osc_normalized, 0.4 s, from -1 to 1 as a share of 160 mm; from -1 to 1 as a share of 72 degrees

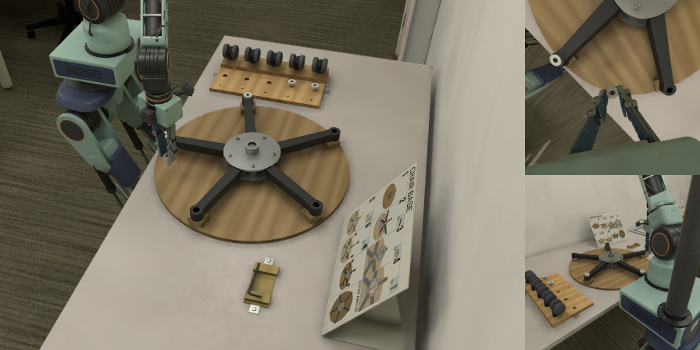R 341 -334 127, 0 1 -100, 92 -39 -1, 24. Base. Camera 848 -1335 1116, -17 69 -70, 97 25 1

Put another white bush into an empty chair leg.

[-0.057, -0.211, -0.003, 0.000, 0.000, 0.000, 0.83, 0.000, 0.000, 0.000]
